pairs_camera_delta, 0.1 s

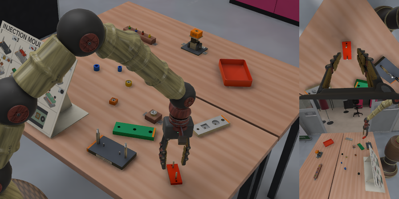R 82 209 1420, -6 80 60, -99 3 -14, 58. Base. Camera 1100, 5 -79 -61

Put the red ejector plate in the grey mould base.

position x=+2 y=+2 z=+3
